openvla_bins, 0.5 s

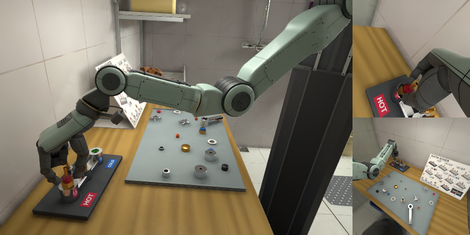R -273 143 541, -8 92 40, -87 13 -48, 14, tips 18 32 149, 23 77 150, 8 54 84, -14 50 76. Base. Camera 456, 5 -91 -41

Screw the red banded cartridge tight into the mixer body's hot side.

128 128 128 128 128 128 0 127 142 127 131 114 126 128 128 128 128 128 128 128 128 128
